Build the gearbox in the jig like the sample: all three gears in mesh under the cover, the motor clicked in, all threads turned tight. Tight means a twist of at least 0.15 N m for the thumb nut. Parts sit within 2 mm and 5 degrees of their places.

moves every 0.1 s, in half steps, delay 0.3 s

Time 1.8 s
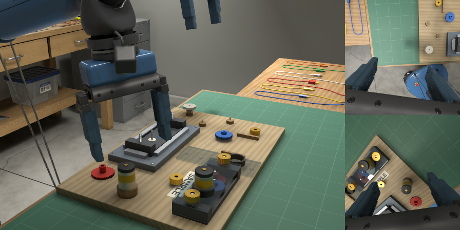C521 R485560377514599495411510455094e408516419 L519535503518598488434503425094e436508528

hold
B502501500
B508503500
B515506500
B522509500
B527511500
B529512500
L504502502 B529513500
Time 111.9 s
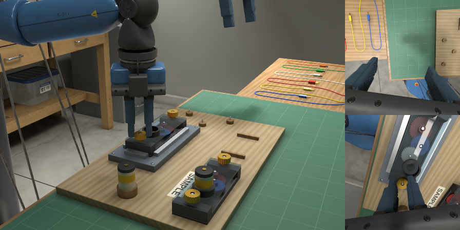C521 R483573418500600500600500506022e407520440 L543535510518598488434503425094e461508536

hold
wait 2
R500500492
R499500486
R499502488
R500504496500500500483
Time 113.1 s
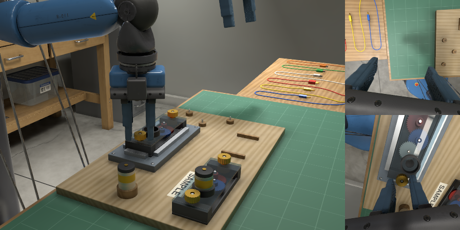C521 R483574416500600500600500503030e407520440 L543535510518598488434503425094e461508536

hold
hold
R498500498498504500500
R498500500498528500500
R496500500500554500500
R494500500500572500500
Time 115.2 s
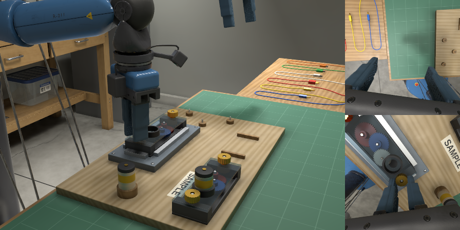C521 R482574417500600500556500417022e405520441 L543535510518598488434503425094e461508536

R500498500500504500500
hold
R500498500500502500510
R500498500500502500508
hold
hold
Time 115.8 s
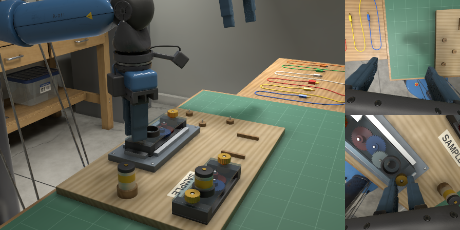C521 R482574417500600500549500413021e405520441 L543535510518598488434503425094e461508536

R500498500
R500484498500502498500
R500468492502502494505
R500458470505508482500
R501456444510516465514
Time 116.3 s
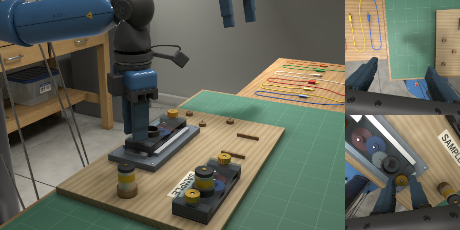C521 R482574417500600500548500412029e405520441 L543535510518598488434503425094e461508536

R500472424515520453500
R501488412519524445500
R501502414521522447500
R502510426517518455500
R503512448512514469500
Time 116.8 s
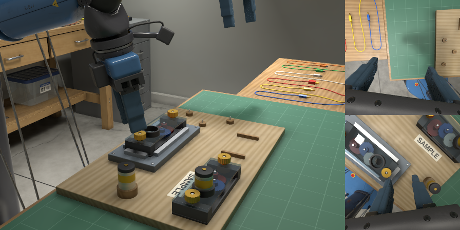C521 R482564406524597506538496408044e401519445 L543535510518598488434503425094e461508536

R500512470509508483500
R499508486504504492500
R500506494
hold
R500500500500500500500
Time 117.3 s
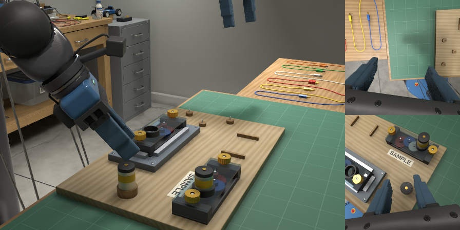C521 R482566389558580514523500403043e404519447 L543535510518598488434503425094e461508536

hold
hold
R500510500
R500522502
R500526502
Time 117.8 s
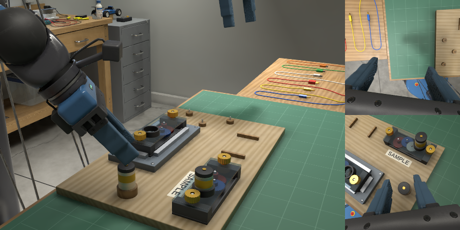C521 R482567388560579513522500402043e404519447 L543535510518598488434503425094e461508536

R498526500
R498524500
R500520500
R500512500
hold
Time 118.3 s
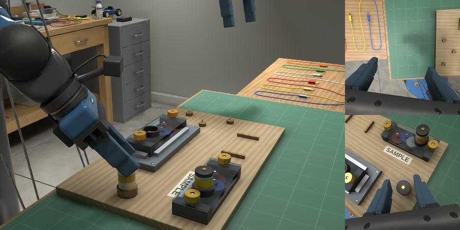C521 R482573388560579513522500402043e404519447 L543535510518598488434503425094e461508536

hold
R500498500500500500473
hold
hold
hold
hold
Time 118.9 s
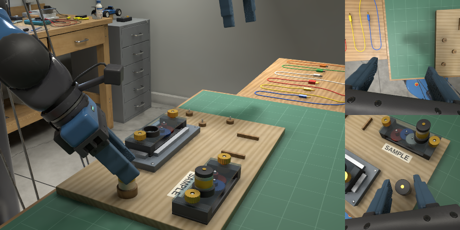C521 R482575388560579513522500402043e404519447 L543535510518598488434503425094e461508536

hold
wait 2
R500484500
R500470500
R498462502500500504500
R498458506500500508500
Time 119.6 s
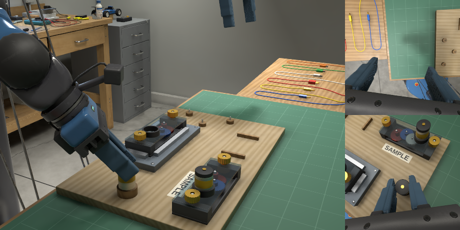C521 R482575388559579513522500402027e404519447 L543535510518598488434503425094e461508536

R501456524501502510500
R507460546501504512500
R510470570501506518500
R513480587501510520500
R518488593499512510500
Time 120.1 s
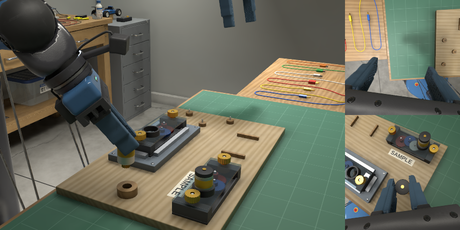C521 R482564392554583513521501402027e403519448 L543535510518598488434503425094e461508536

R519496591496512498500
R519502581493512486500
R518504567495512480500
R513506545499508478500
R510506527503504480500
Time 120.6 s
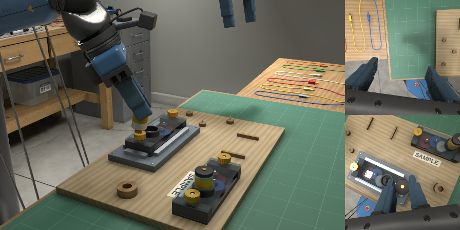C521 R487561415548587505510500401027e391517451 L543535511518598488434503425094e461508536

R505506514503500488500
R502506506504500496500
hold
hold
hold
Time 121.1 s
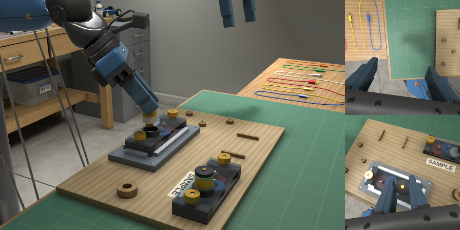C521 R490562425561579503506499400027e379514451 L543535510518598488434503425094e461508536

R498508500
R498516500
R500520500
R500520500
R500518500
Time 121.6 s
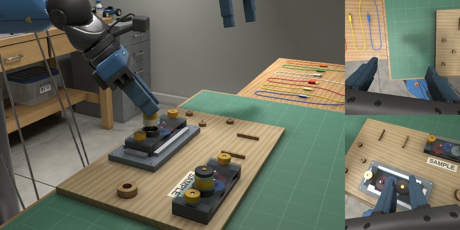C521 R490564425561579503505500400027e379514451 L543535510518598488434503425094e461508536

R500516500
R500508500
hold
hold
hold
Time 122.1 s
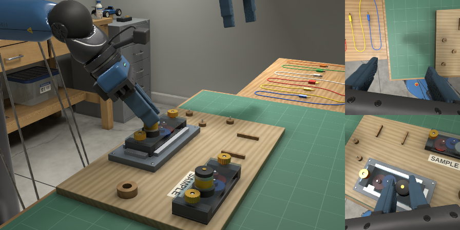C521 R490568425561579503505500400027e379514451 L543535510518598488434503425094e461508536

R500512500
R502522500
R502530500
R504536500
R504538500
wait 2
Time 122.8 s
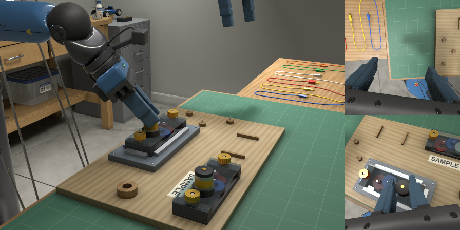C521 R490569425563578503505499400027e380514451 L542535511518598488434503425094e461508536

hold
R500518500
R498506500
R498498500
R498492500
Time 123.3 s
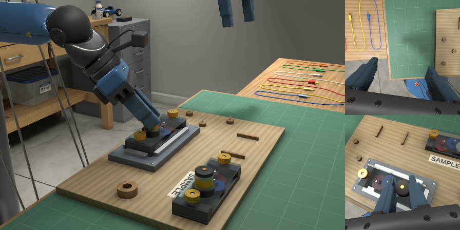C521 R490570425563578503505500400027e380514451 L542535511518598488434503425094e461508536

R498492500500498502500
hold
hold
hold
hold
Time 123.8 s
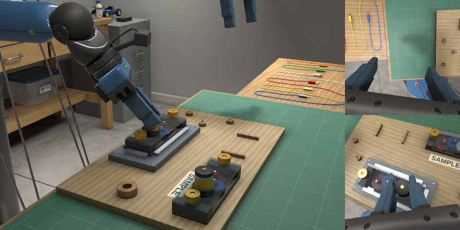C521 R490569425561579504506500400027e380515451 L544536510518598488434503425094e461508536

R498502500
R498506500500500500512
hold
hold
hold
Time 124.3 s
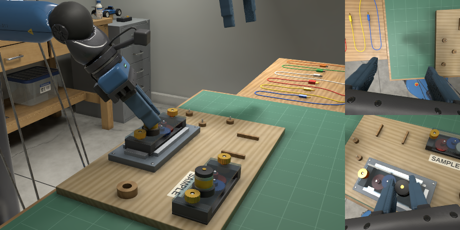C521 R490569425561579504506500400027e380514451 L543535510518598488434503425094e461508536

hold
hold
R500498500
R500486500
R500474500
